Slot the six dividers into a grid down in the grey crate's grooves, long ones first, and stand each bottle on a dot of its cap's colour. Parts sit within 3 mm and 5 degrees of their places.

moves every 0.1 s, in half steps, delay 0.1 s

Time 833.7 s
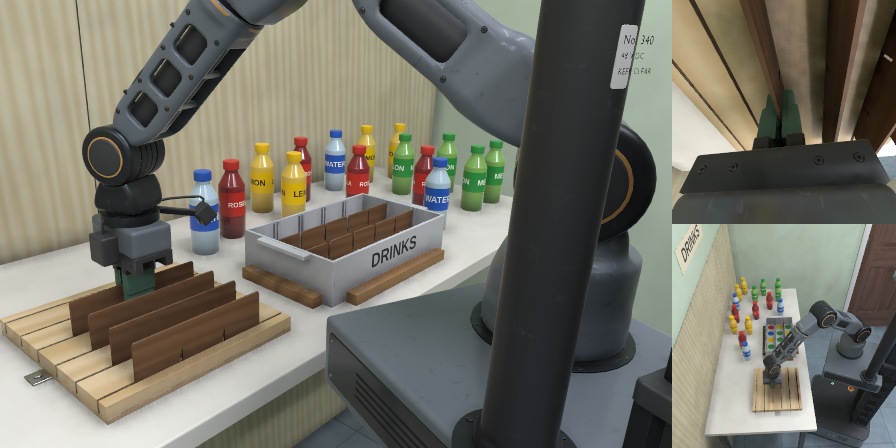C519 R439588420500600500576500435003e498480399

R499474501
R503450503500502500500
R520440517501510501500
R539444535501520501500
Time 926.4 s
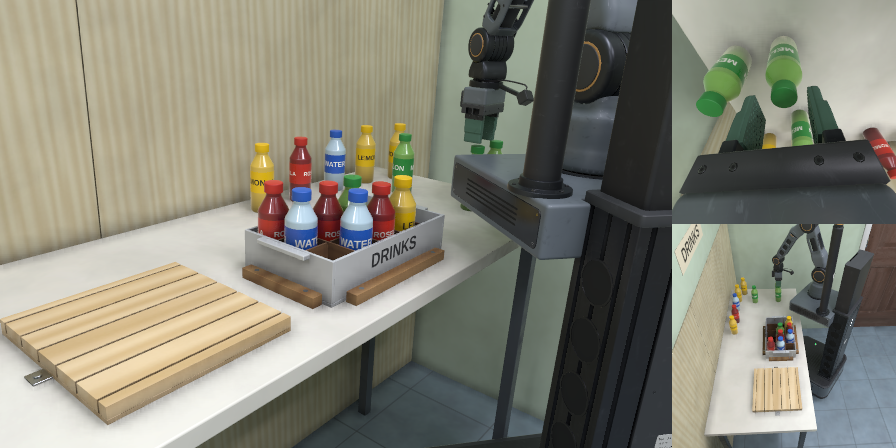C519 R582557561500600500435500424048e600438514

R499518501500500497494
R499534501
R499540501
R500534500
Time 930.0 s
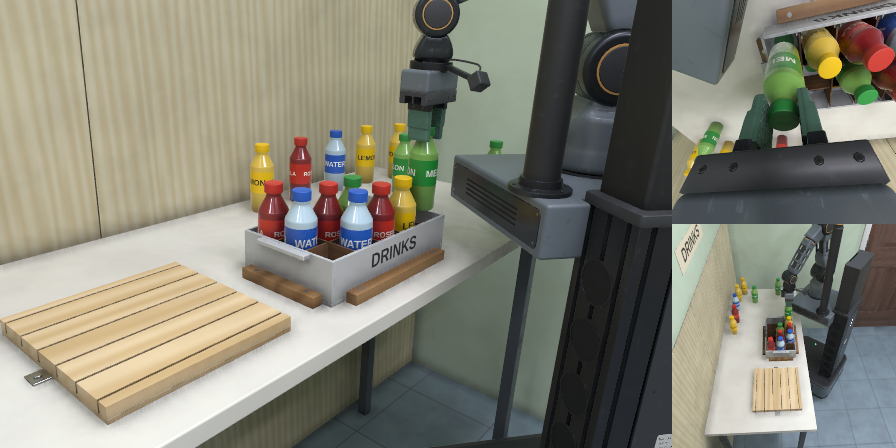C519 R541544493501600501435501424029e599434488

R501530499
R501546499
R500554500
R501560501
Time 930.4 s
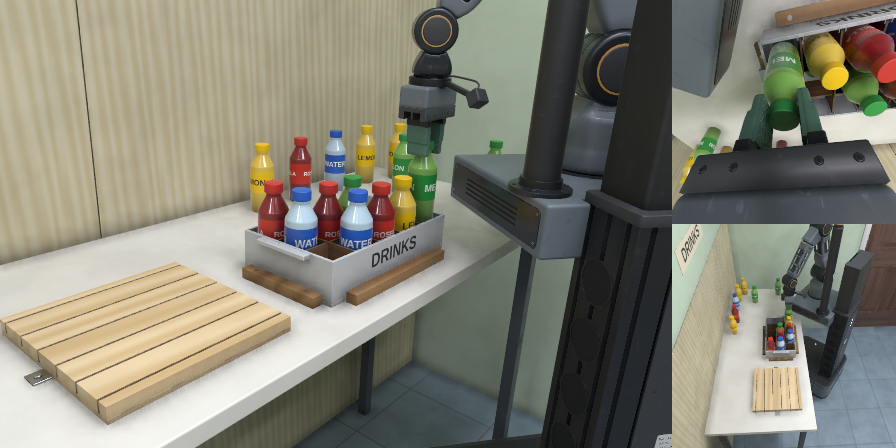C519 R541552493501600501435501424029e594435488

R501560501
R500544500
R500528500500500500511
R500512500
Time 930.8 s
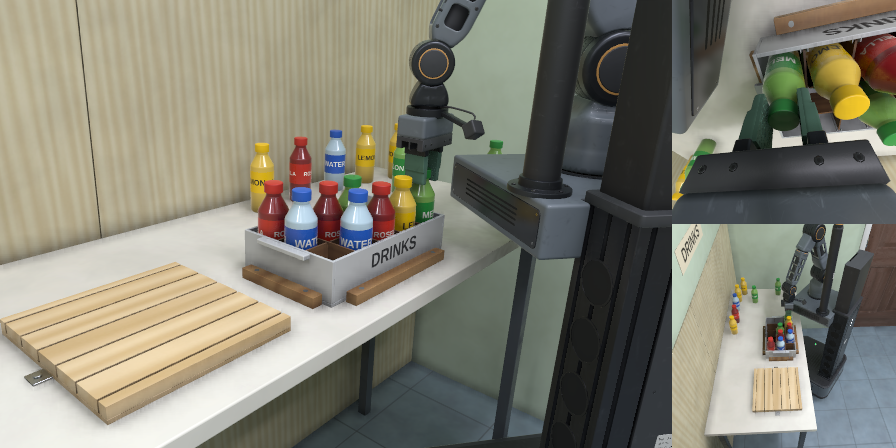C519 R541563493501600501435501424029e582438489

hold
hold
R500500500
hold
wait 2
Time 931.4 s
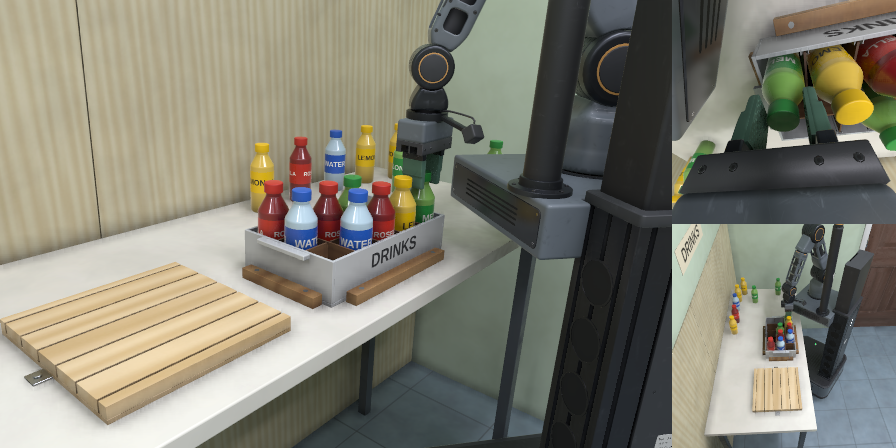C519 R541564493501600501435501424040e580439489

R500468500500500500508
R501442504
R508444523
R515464547
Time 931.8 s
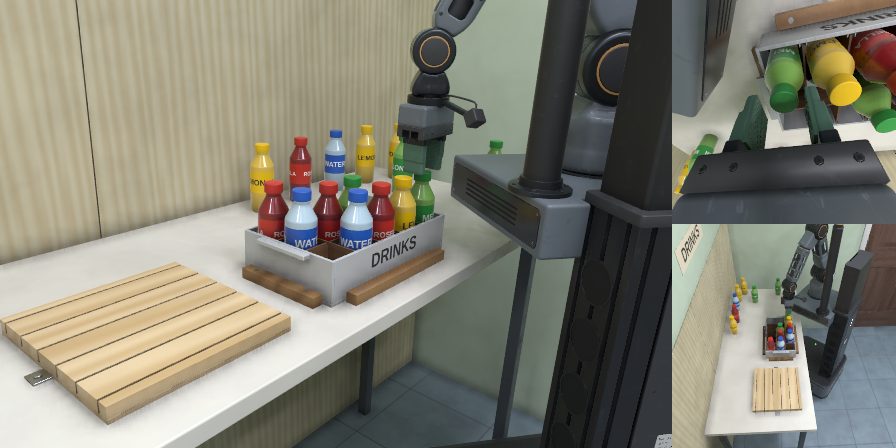C519 R541557494500600501435501424047e586437489

R523482575
R532492594
R539500601
R544504603
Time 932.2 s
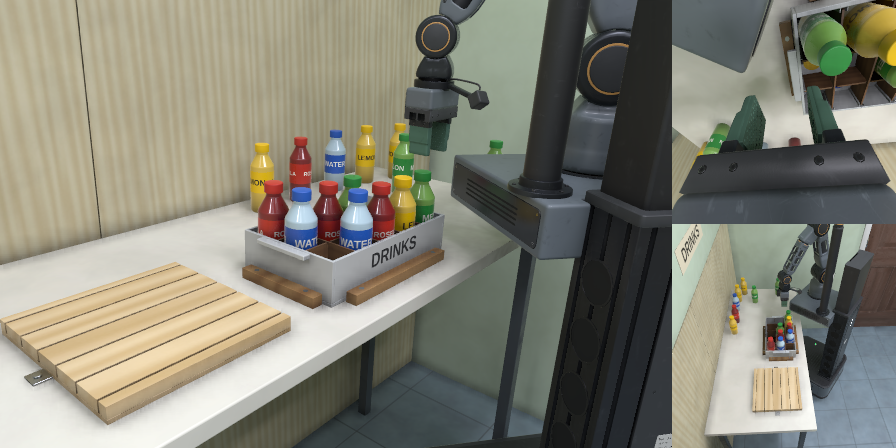C519 R547553513500600500435500424048e594435493

R548504601
R551504598
R555504597
R558504594
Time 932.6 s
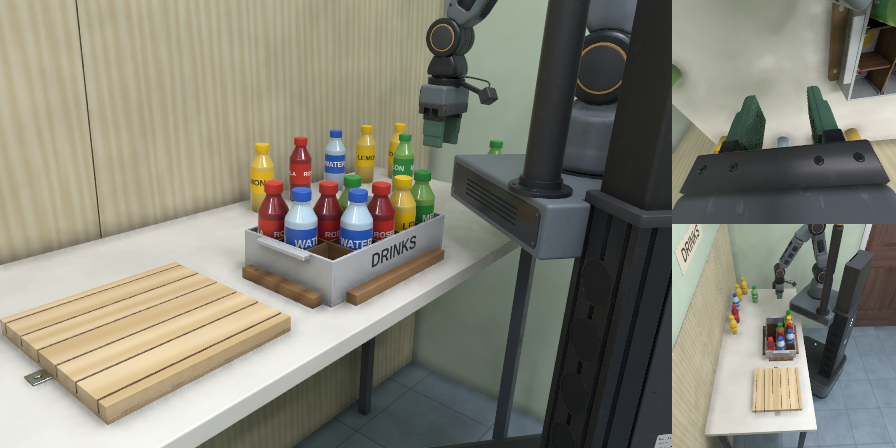C519 R556554531500600500435500424048e595435498

R562504593
R565504590
R569504586
R572504583
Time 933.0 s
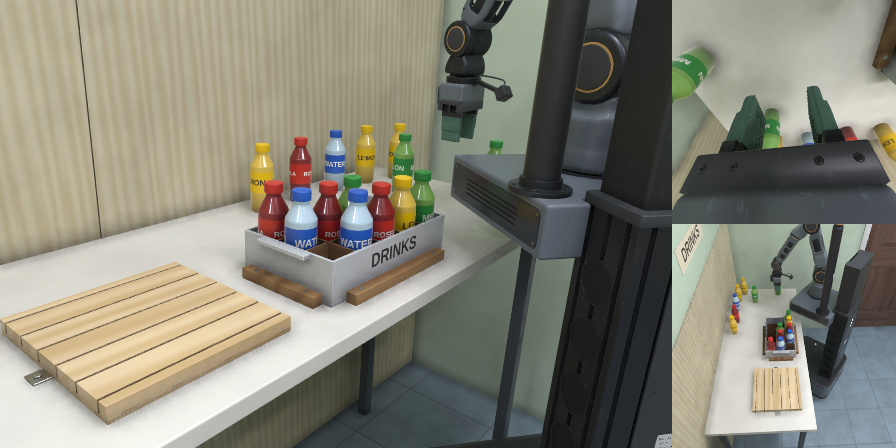C519 R569554550500600500435500424048e597437506

R575504580
R577504579
R579506576
R578508569
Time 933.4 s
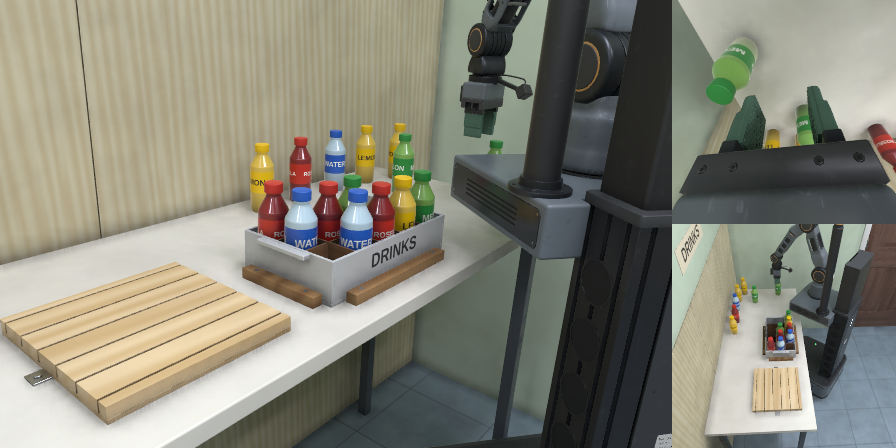C519 R585555567500600500435500424048e601439515

R564512555
R545514535
R522510517
R508504506500500500500
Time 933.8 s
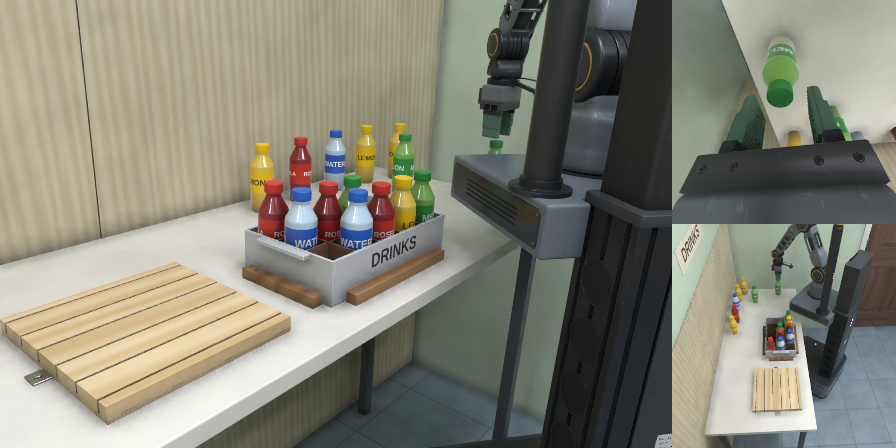C519 R597557577500600500435500424048e605442523

hold
hold
R497516500500502500494
R497532500
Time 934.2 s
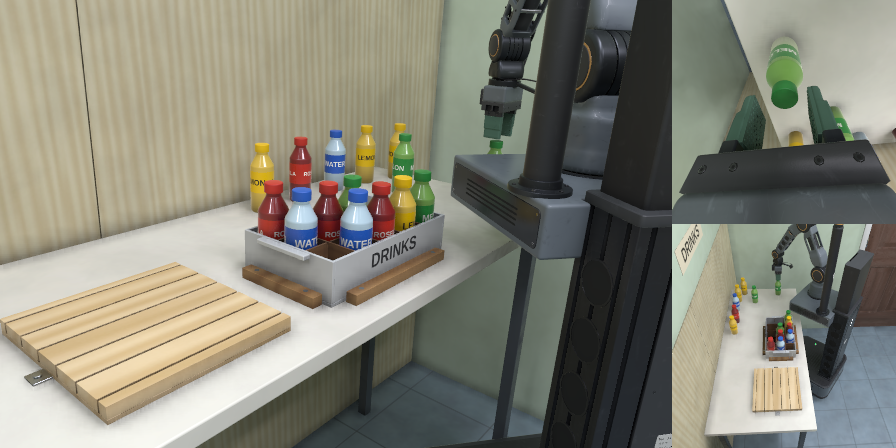C519 R597558577500600500435500424048e605442524

R500540500500500500500
R501534501
R500520500
hold
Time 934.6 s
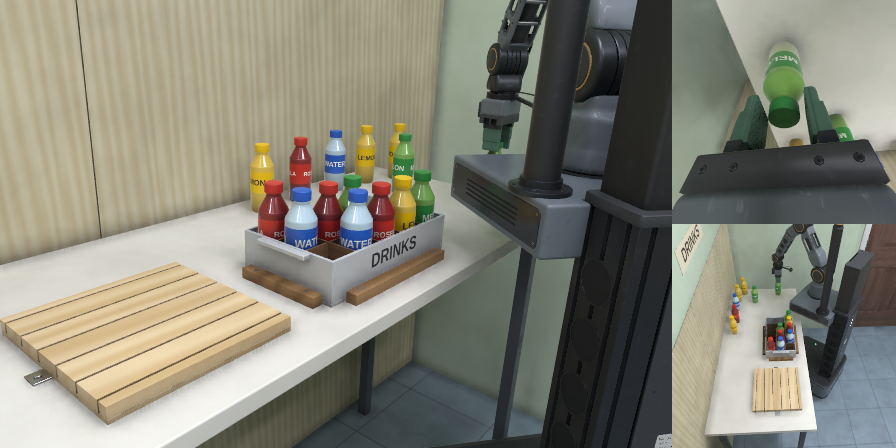C519 R597565577500600500434500425042e604445529

hold
R500500500500500500460
R500500500500500500460
R500500500500500500467
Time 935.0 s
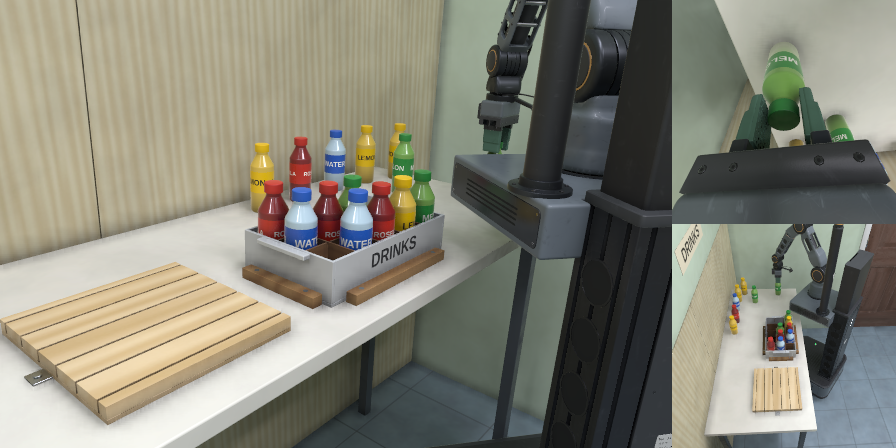C519 R597566577500600500434500425030e604446530

hold
R500498500
R500488500
R497474497
R486458483
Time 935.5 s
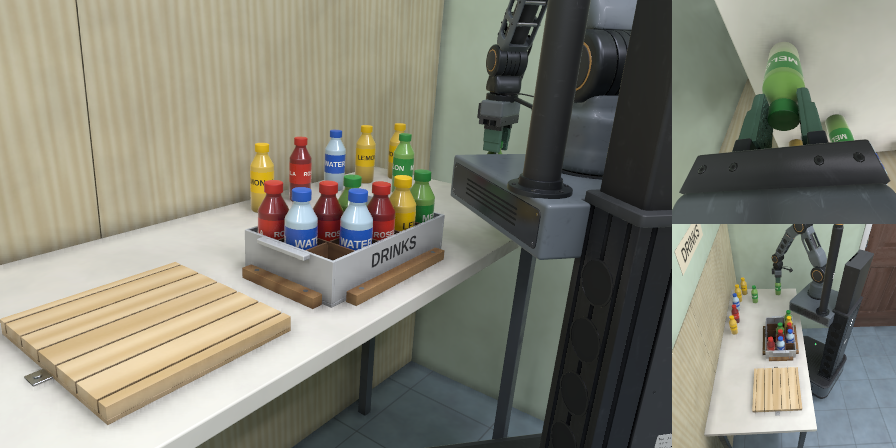C519 R597565577500600500434500425029e604445529

R468446464
R449452444
R435466427
R426478421
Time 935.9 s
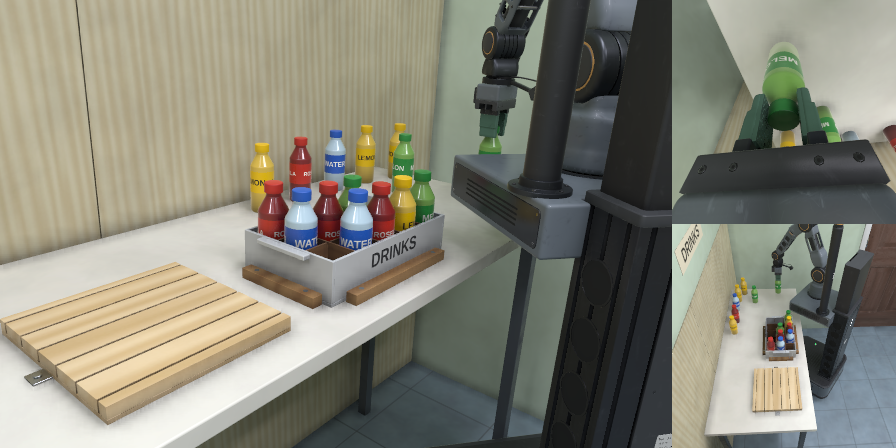C519 R591555570500600500434501425029e603440518

R425484420
R425486417
R426486418
R425486420
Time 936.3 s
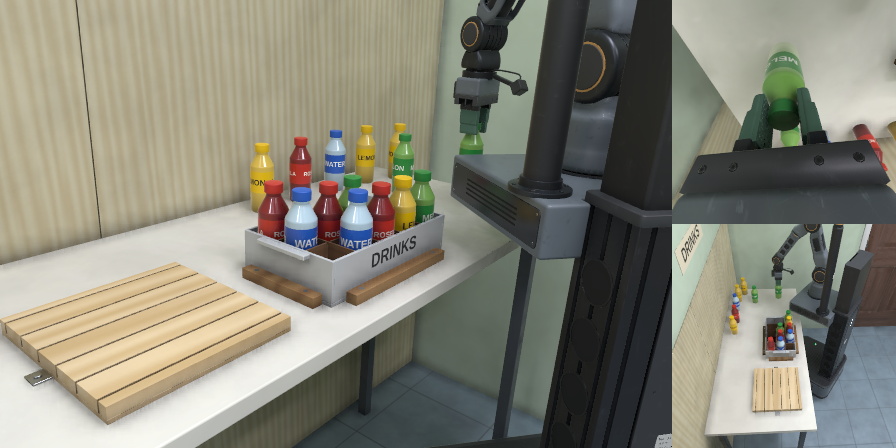C519 R575551553501600501434501425029e600436506

R423486418
R425486417
R426484418
R425484420
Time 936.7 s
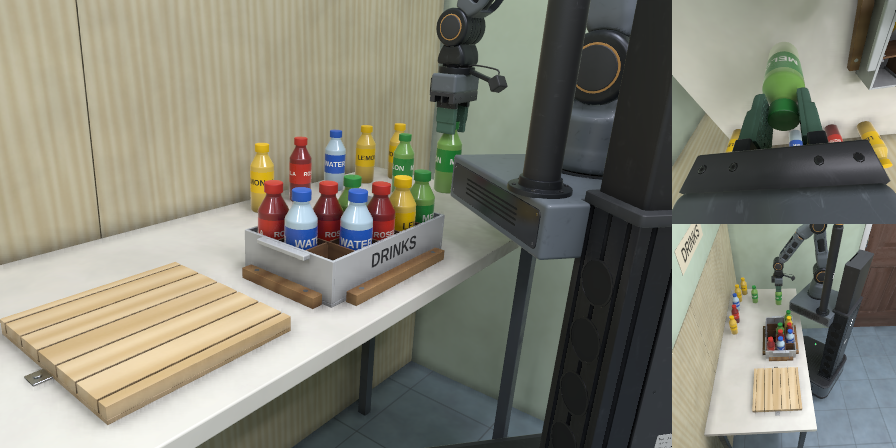C519 R560549536501600501434501425029e599434497

R423484418
R422486417
R424486415
R423486418
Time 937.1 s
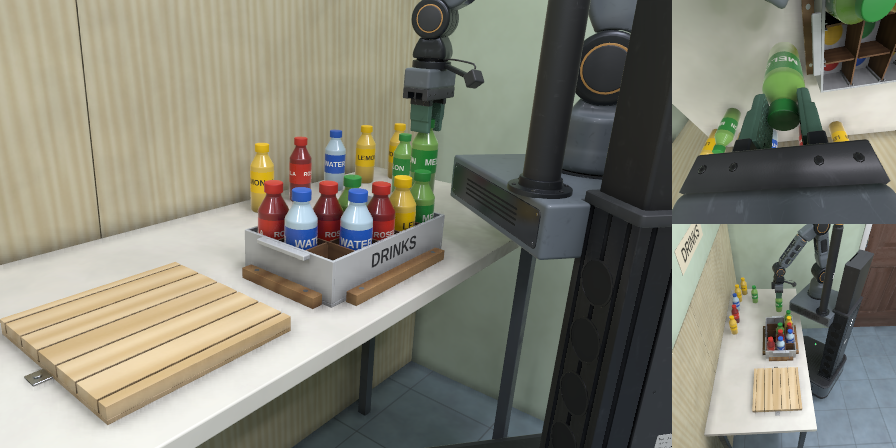C519 R544545519501600501434501425029e597434493

R425484420
R425488420
R428492422
R443504438
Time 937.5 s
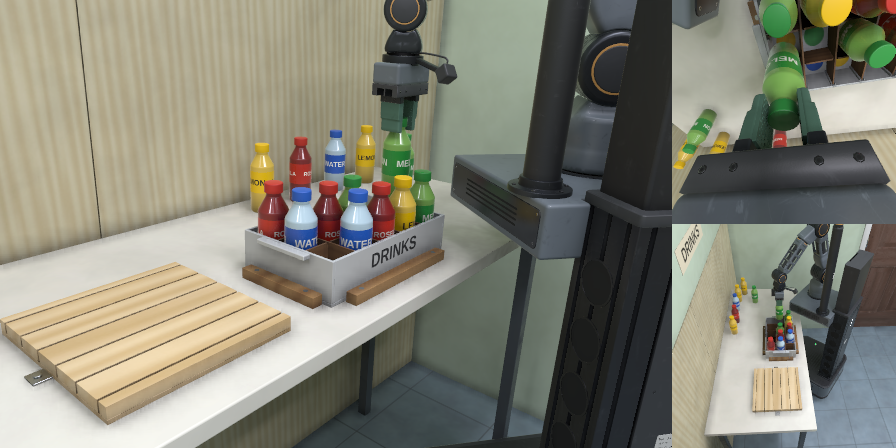C519 R528543501501600501434501425029e590436490

R461512460
R482510481
R494504494
hold
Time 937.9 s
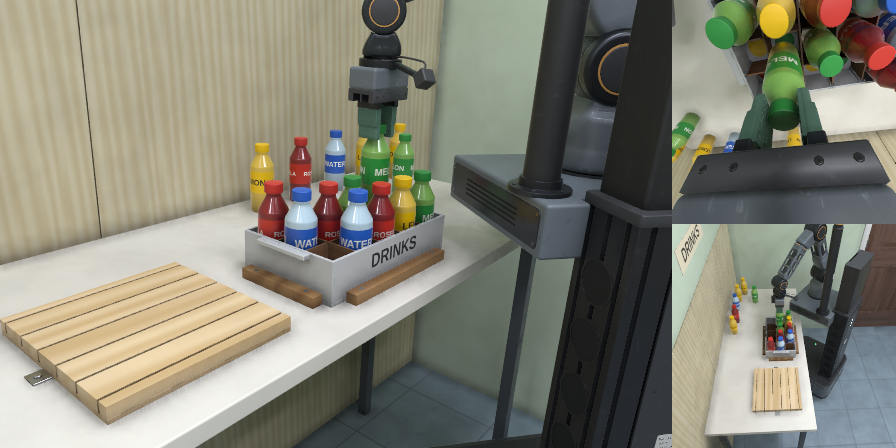C519 R519544492500600501434501425029e583438488

hold
R499514501
R500532500
R500546500
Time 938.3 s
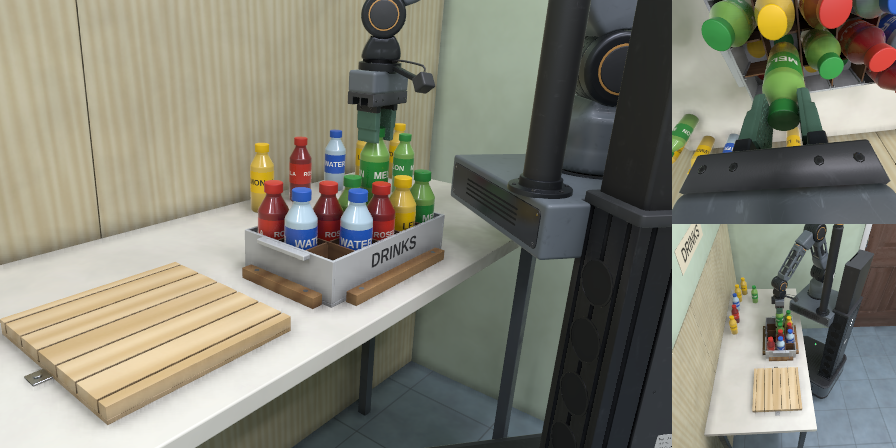C519 R519547492500600500434500425029e582438488

R499554499
R500560500
R500560500
R501546501
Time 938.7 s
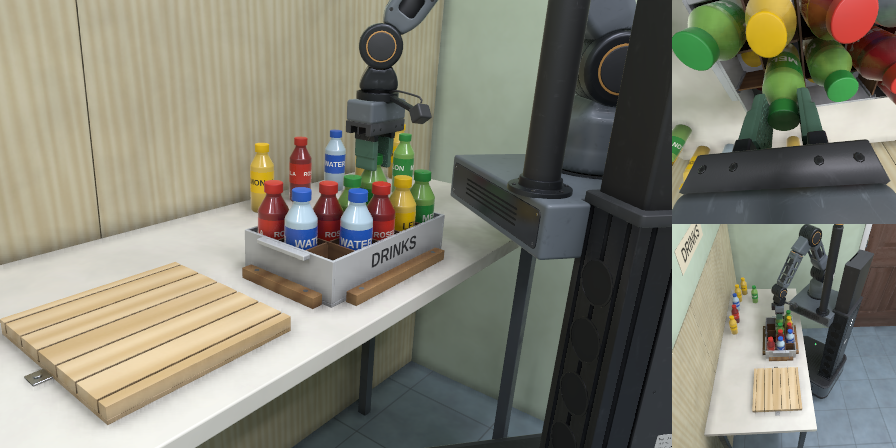C519 R519559492500600500434500425029e574442489

R501530501500500500511
R503514500
hold
hold
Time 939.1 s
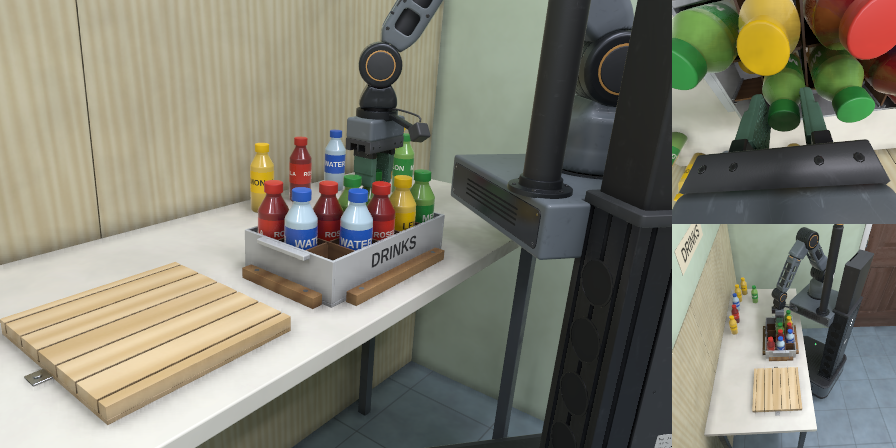C519 R520564492500600500434500425039e568445489

hold
hold
R500468500500500500508
R499442504
R502442525
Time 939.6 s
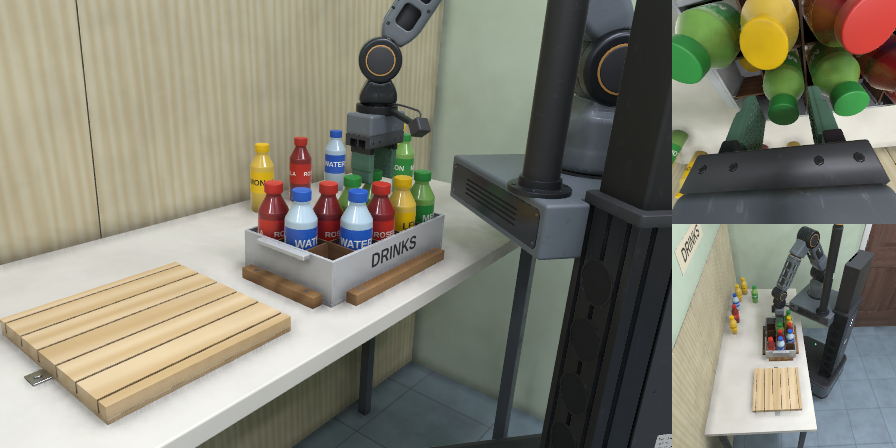C519 R519560492500600500434500425048e570444489

R502462554
R503482583
R505492606
R507500616
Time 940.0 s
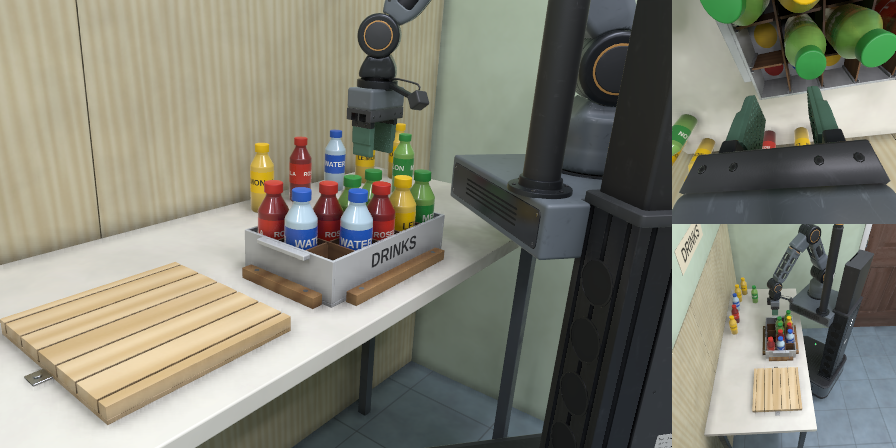C519 R520553505500600500434500425048e576441492

R505502615
R505504615
R507502616
R507504616
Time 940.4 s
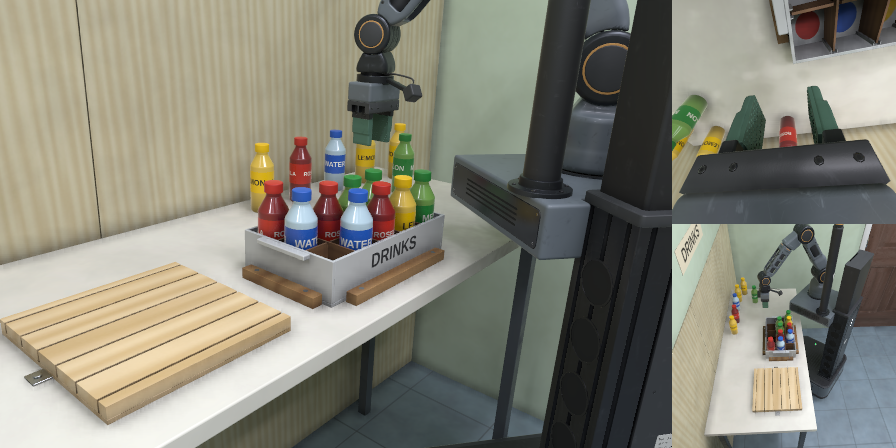C519 R521554530500600500434500425048e575443502

R504504616
R505504617
R507502616
R507502616
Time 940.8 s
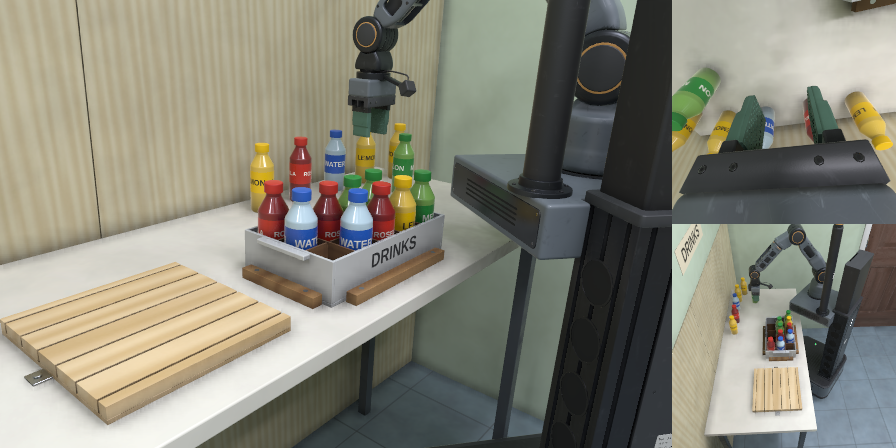C519 R522554557500600500434500425048e573449517

R504504616
R504504616
R504502616
R505502615
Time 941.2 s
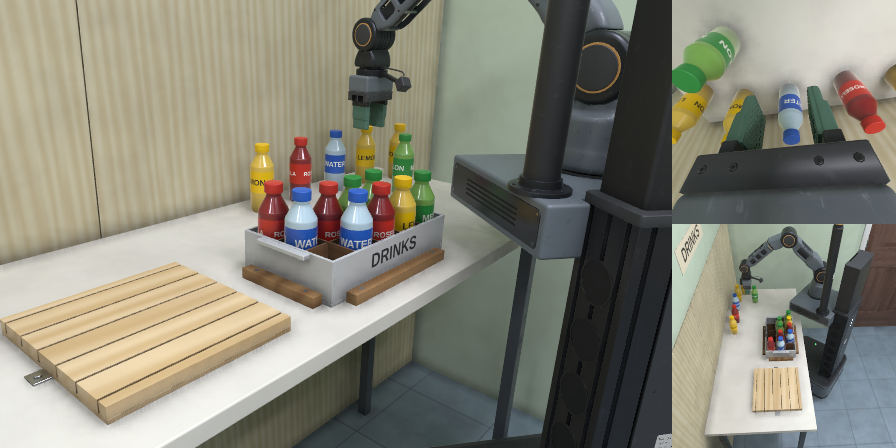C519 R523555579500600500434500425048e571456526

R505504615
R505506615
R505506609
R504510588
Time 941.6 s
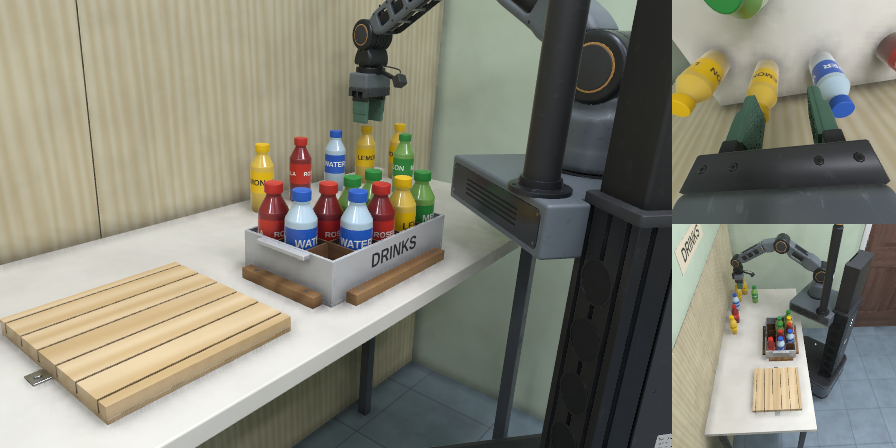C519 R524555603501600500434500425048e570469539

R502514559
R500510531
R498504510
hold
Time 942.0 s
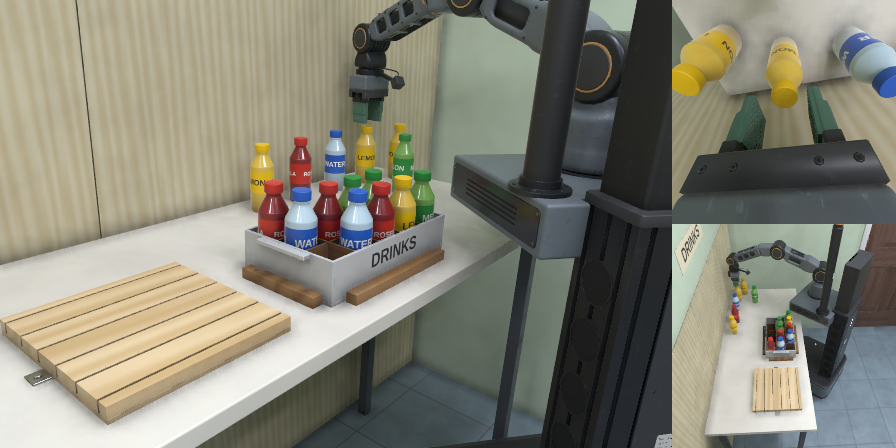C519 R525558614501600500434500425048e570482547

hold
R500516500501500501494
R500532500
R500540500
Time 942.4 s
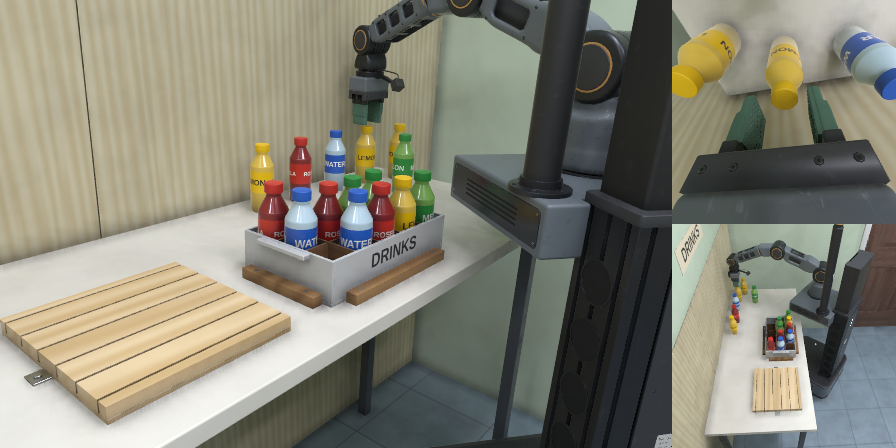C519 R525560614500600501434500425048e570482547

R500534500
R500522500
hold
hold
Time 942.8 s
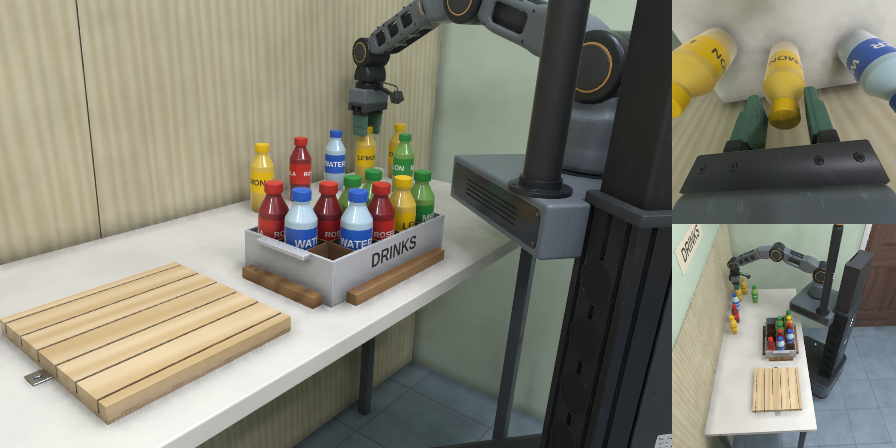C519 R525566614500600501434500425042e569485548

R500500500500500500460
R500500500500500500460
R500500500500500500467
hold
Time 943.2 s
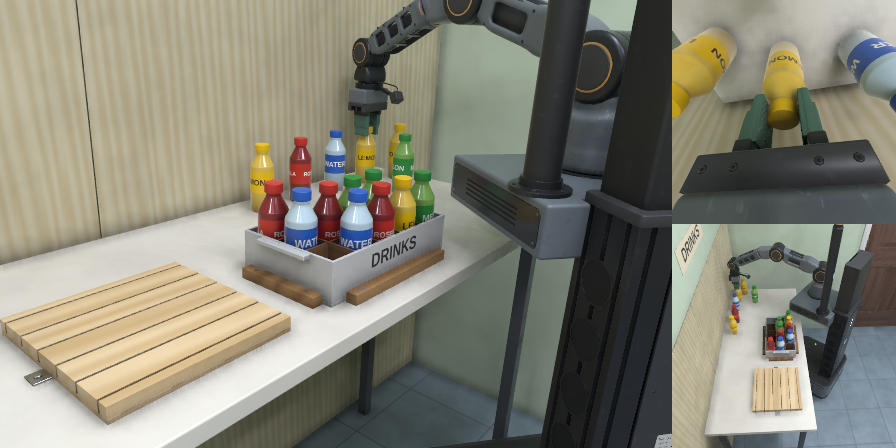C519 R525566614500600501434501425029e569485548

R501498499
R501488499
R500474497
R500456480
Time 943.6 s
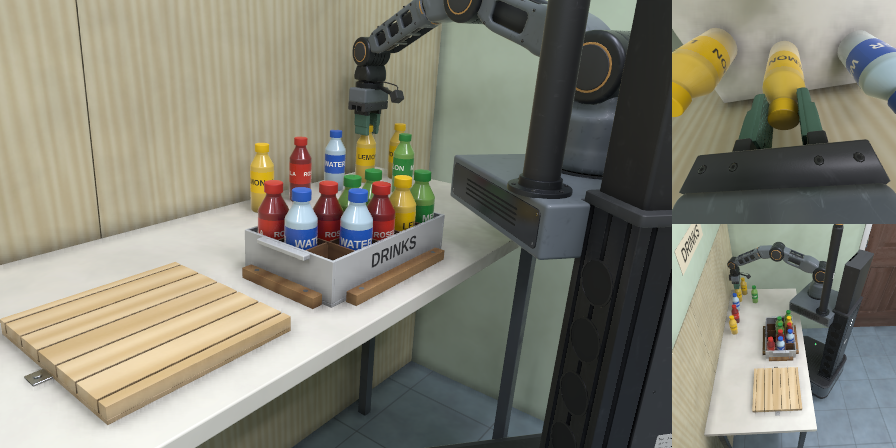C519 R525564614500600501434500425029e569485548

R501446455
R503454425
R503468405
R504478395
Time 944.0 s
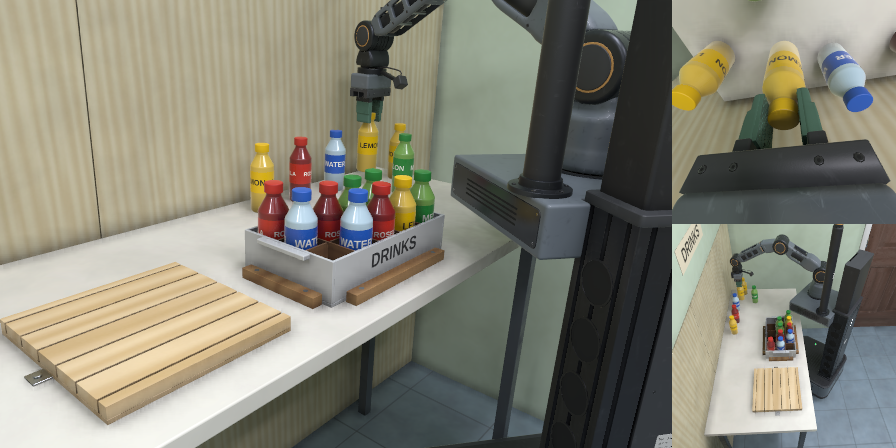C519 R525555600500600501434501425029e571467538

R505482393
R506484394
R504486395
R504486395
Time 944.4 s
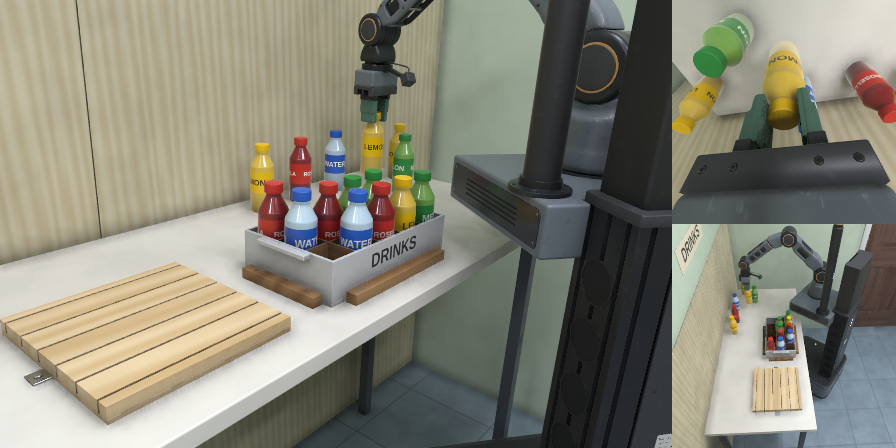C519 R526552580500600501434501425029e573456528

R503486394
R503484394
R503484394
R505484393
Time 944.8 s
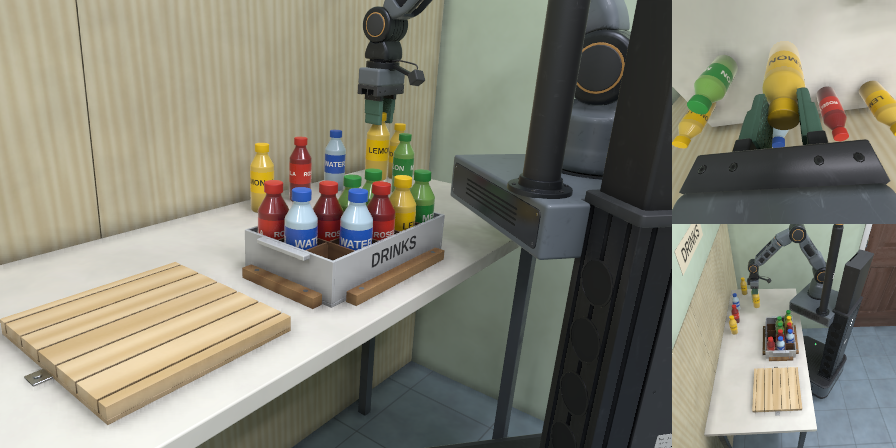C519 R527549557500600501434501425029e577446516

R503486394
R503486394
R503486394
R504484395
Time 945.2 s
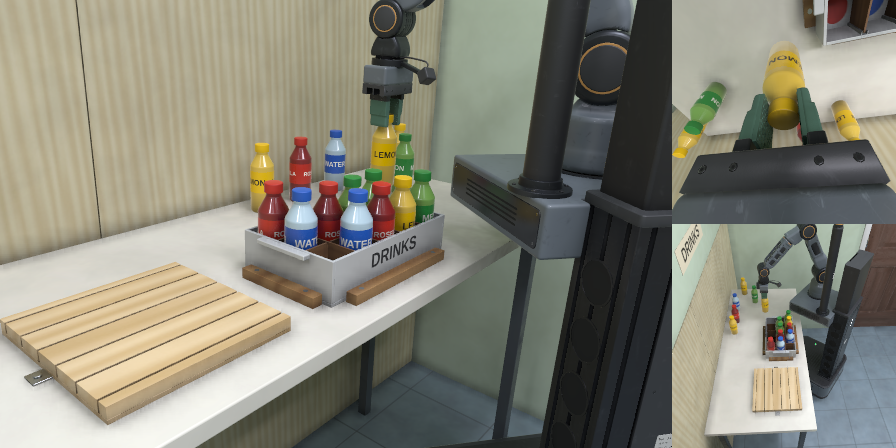C519 R528546535500600501434501425029e583440504

R504484395
R502488395
R502492401
R501500424
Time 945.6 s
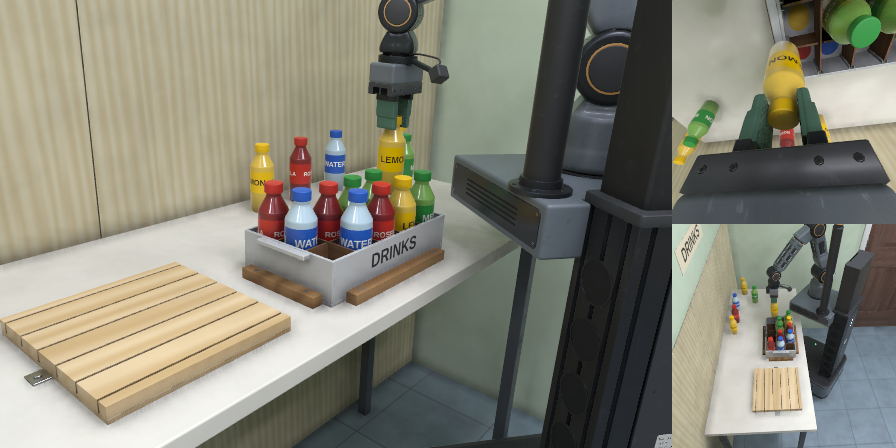C519 R529544512500600501434501425029e589436494

R501508449
R500508475
hold
hold
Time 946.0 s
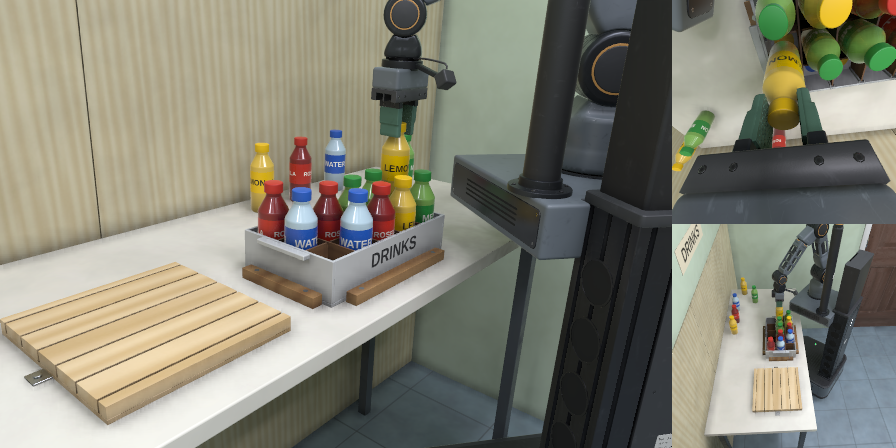C519 R530545503500600501434501425029e590436491

R499498501
hold
hold
R500512500
R500530500501500499500
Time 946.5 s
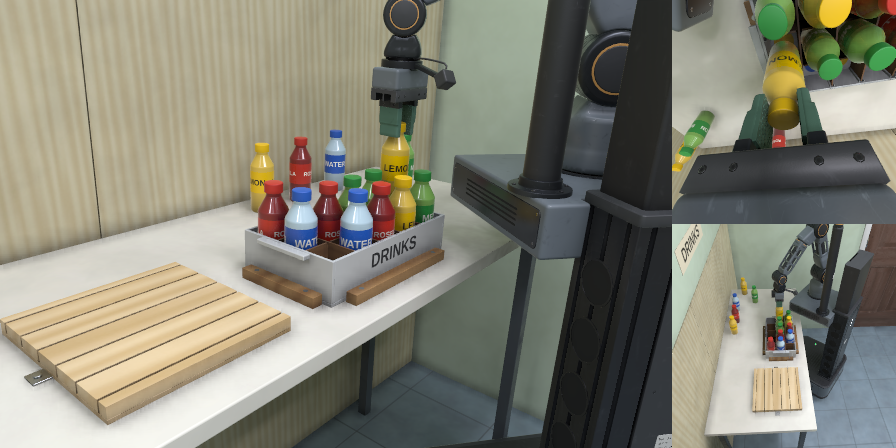C519 R530545503500600501434500425029e590436491

R500546500
R500554500
R500560500
R500558500
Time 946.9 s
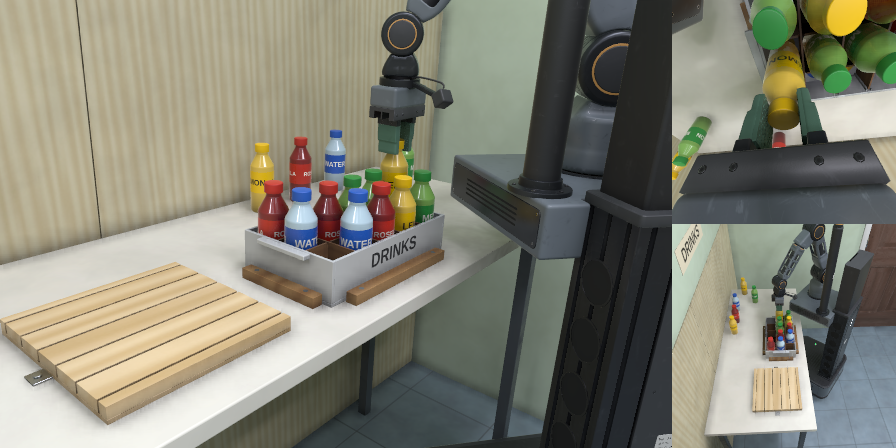C519 R529554503500600502434501425029e582438492

R500544500
R501528499500500500511
R501512499
hold
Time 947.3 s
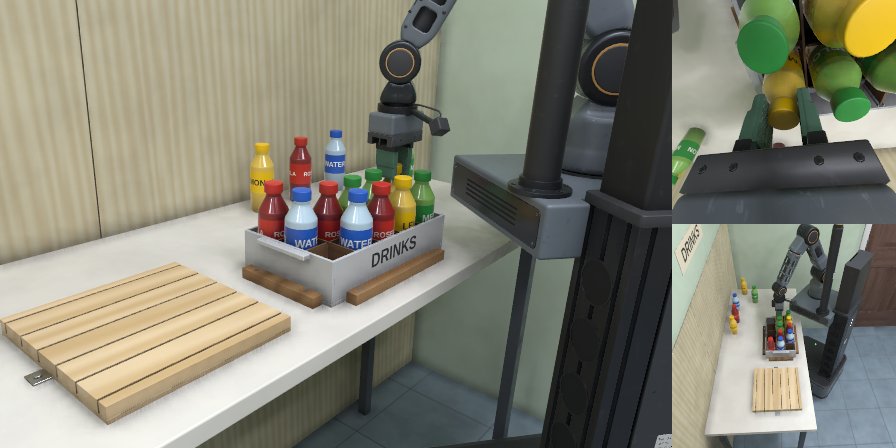C519 R529564503500600502434501425029e574442494

hold
hold
hold
hold
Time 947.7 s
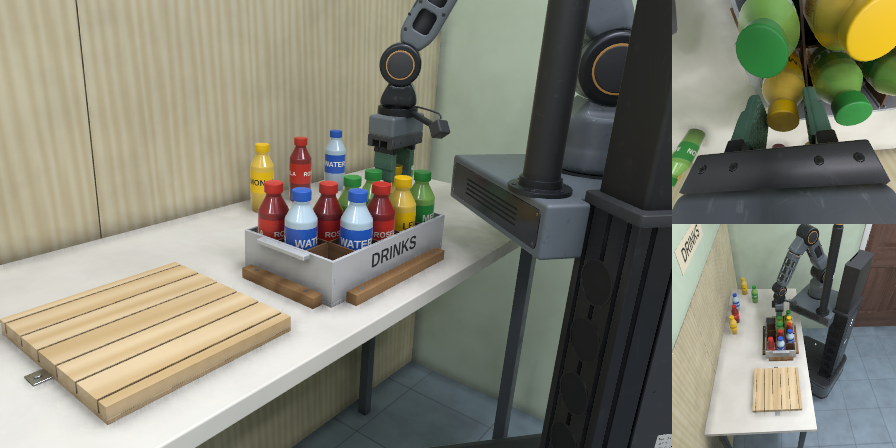C519 R529564503500600502434501425040e574442494

hold
R501470501500500500508
R501442504
R505444523
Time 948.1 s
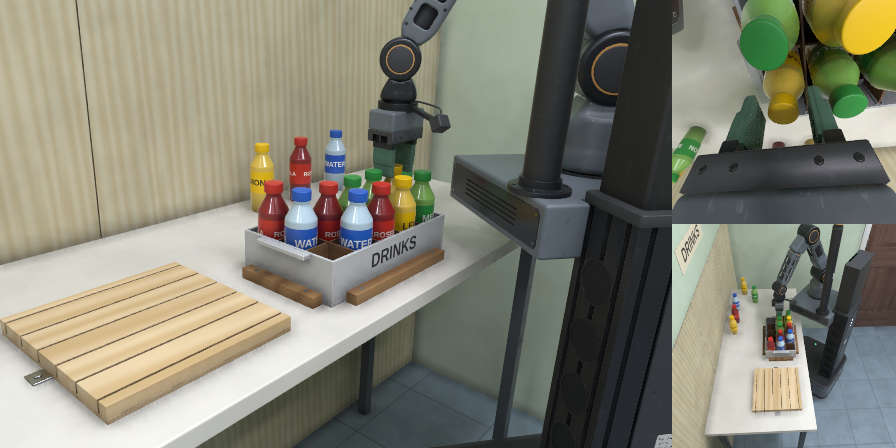C519 R529560503500600502434501425048e576441493

R508464545
R513482574
R518492594
R521498602500500500500
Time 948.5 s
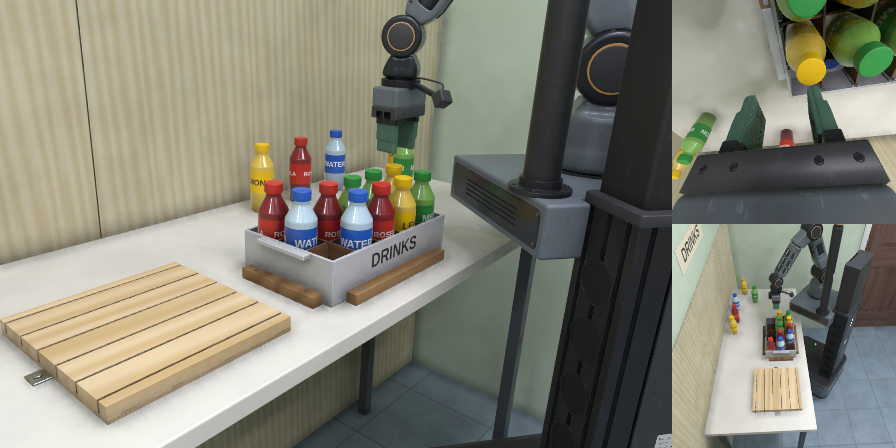C519 R532553515500600501434501425048e583438495

R520502604
R520506604
R520506604
R521504605
